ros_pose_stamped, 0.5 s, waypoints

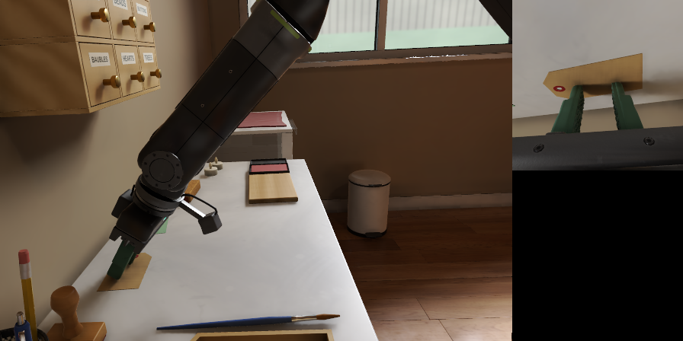R 627 388 16, 42 34 -84, -63 78 0, 30. Camera 127 565 316, 69 -65 -31, -70 -72 -5
pose: {position: {x: 0.6274, y: 0.3881, z: 0.0162}, orientation: {x: -0.319, y: 0.905, z: 0.093, w: 0.266}}
gripper: {position: 0.0299}

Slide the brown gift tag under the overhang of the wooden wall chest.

pose: {position: {x: 0.6386, y: 0.3998, z: 0.0117}, orientation: {x: -0.318, y: 0.904, z: 0.093, w: 0.269}}
gripper: {position: 0.0300}
